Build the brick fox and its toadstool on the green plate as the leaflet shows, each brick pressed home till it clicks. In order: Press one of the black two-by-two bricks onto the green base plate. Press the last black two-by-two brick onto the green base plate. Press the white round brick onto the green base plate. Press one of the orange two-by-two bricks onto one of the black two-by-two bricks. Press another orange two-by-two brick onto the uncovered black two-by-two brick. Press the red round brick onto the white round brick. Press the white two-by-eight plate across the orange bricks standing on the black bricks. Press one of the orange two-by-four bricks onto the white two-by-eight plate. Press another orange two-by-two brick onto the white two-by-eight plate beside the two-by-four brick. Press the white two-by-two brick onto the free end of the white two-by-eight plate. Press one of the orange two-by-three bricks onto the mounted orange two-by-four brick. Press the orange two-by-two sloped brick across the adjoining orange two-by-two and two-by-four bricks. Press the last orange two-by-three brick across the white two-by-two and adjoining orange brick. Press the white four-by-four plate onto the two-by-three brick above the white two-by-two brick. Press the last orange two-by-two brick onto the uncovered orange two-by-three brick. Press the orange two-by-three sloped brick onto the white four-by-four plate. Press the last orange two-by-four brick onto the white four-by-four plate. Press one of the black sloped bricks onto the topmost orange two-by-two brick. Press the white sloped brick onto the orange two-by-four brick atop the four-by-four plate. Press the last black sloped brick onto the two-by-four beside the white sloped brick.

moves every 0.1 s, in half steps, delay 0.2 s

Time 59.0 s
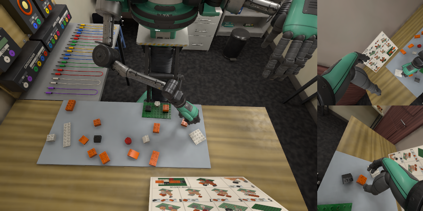C558 R540666335500600500593500462043t515517624i524576626m507575625r490541566l478539559e444616383 L571563326500600500528500596096t515512623i521394624m504394625r487393622l472396602e624570395

R498544502502502500500
R498552502
R500542502
R500530502
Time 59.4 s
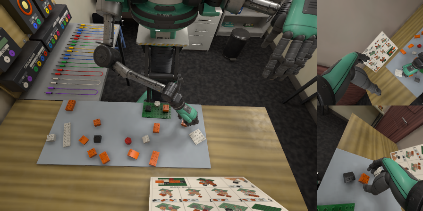C558 R540673335500600501592500461043t515517624i524576626m507575625r490541566l478539559e445618385 L571563326500600500528500596096t515512623i521394624m504394625r487393622l472396602e624570395

R500518500
hold
R500502500
hold
